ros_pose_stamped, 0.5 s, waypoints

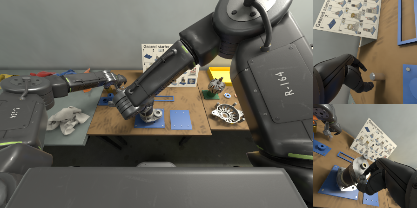R 385 60 207, 0 0 -100, 95 -32 0, 12, tips 14 22 104, 13 56 105, 6 37 53, -8 36 47, -18 35 43. L 665 253 67, 23 29 -93, -79 62 0, 21, tips 13 -16 104, 13 -63 106, 5 -37 63, -8 -34 56, -18 -33 50. Base. Head 0 56. Camera 126 2 627, 56 0 -83, 0 -100 0
right_pose: {position: {x: 0.3846, y: 0.0595, z: 0.2069}, orientation: {x: 0.812, y: 0.584, z: -0.002, w: 0.001}}
right_gripper: {position: 0.0122}
right_thumb: {thumb_x: 0.0142, thumb_y: 0.0218, thumb_z: 0.1041}
right_index: {index_x: 0.0133, index_y: 0.0561, index_z: 0.1054}
right_middle: {middle_x: 0.0058, middle_y: 0.0372, middle_z: 0.0531}
right_ring: {ring_x: -0.0082, ring_y: 0.0360, ring_z: 0.0473}
right_little: {little_x: -0.0183, little_y: 0.0347, little_z: 0.0426}
left_pose: {position: {x: 0.6654, y: 0.2526, z: 0.0667}, orientation: {x: -0.430, y: 0.883, z: 0.082, w: 0.172}}
left_gripper: {position: 0.0210}
left_thumb: {thumb_x: 0.0126, thumb_y: -0.0163, thumb_z: 0.1041}
left_index: {index_x: 0.0128, index_y: -0.0627, index_z: 0.1057}
left_middle: {middle_x: 0.0055, middle_y: -0.0369, middle_z: 0.0627}
left_ring: {ring_x: -0.0085, ring_y: -0.0342, ring_z: 0.0558}
left_little: {little_x: -0.0182, little_y: -0.0327, little_z: 0.0504}
base: {forward: 0.0000, left: 0.0000, turn_left: 0.000}
head: {pan: 0.000, tilt: 0.978}

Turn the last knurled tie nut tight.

right_pose: {position: {x: 0.3843, y: 0.0593, z: 0.2065}, orientation: {x: 0.806, y: 0.593, z: -0.002, w: 0.001}}
right_gripper: {position: 0.0175}
right_thumb: {thumb_x: 0.0132, thumb_y: 0.0178, thumb_z: 0.1041}
right_index: {index_x: 0.0121, index_y: 0.0607, index_z: 0.1054}
right_middle: {middle_x: 0.0058, middle_y: 0.0362, middle_z: 0.0561}
right_ring: {ring_x: -0.0081, ring_y: 0.0349, ring_z: 0.0494}
right_little: {little_x: -0.0183, little_y: 0.0337, little_z: 0.0446}
left_pose: {position: {x: 0.6655, y: 0.2527, z: 0.0666}, orientation: {x: -0.430, y: 0.883, z: 0.082, w: 0.172}}
left_gripper: {position: 0.0205}
left_thumb: {thumb_x: 0.0125, thumb_y: -0.0161, thumb_z: 0.1038}
left_index: {index_x: 0.0128, index_y: -0.0626, index_z: 0.1057}
left_middle: {middle_x: 0.0055, middle_y: -0.0369, middle_z: 0.0630}
left_ring: {ring_x: -0.0085, ring_y: -0.0343, ring_z: 0.0559}
left_little: {little_x: -0.0180, little_y: -0.0327, little_z: 0.0504}
base: {forward: 0.0001, left: 0.0001, turn_left: 0.000}
head: {pan: 0.001, tilt: 0.976}
